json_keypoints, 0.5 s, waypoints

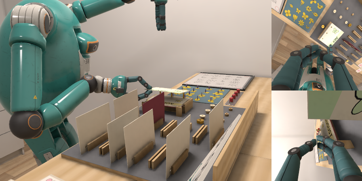R 393 -131 100, 99 5 -16, -15 -12 -98, 0, tips 0 -7 145, 12 6 147, -12 7 146. L 468 -18 336, 0 0 -100, -1 -100 0, 0, tips 0 5 145, 12 -3 146, -12 -3 146. Base. Camera 312 -1148 375, 3 96 -26, 100 -4 -5
{"right": {"points": [275.1, -137.2, 119.8, 394.9, -129.6, 110.1, 391.8, -132.0, 90.5], "thumb": [0.0, -7.0, 145.1], "index": [11.5, 6.1, 146.5], "middle": [-11.5, 6.6, 146.4]}, "left": {"points": [467.4, -17.9, 456.0, 467.8, -27.6, 336.0, 468.1, -7.6, 336.1], "thumb": [0.0, 5.3, 145.0], "index": [11.5, -3.3, 146.0], "middle": [-11.5, -3.3, 146.0]}, "base": [0.0, 0.0, 0.000]}

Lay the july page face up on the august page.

{"right": {"points": [277.6, -134.8, 123.0, 396.7, -128.4, 106.5, 392.6, -132.6, 87.4], "thumb": [0.0, 6.7, 138.4], "index": [11.5, -5.3, 141.9], "middle": [-11.5, -3.3, 142.3]}, "left": {"points": [467.6, -18.1, 455.9, 468.0, -27.7, 335.8, 468.3, -7.7, 335.9], "thumb": [0.0, 4.3, 144.4], "index": [11.5, -2.3, 145.9], "middle": [-11.5, -2.3, 145.9]}, "base": [-0.1, 0.0, 0.000]}
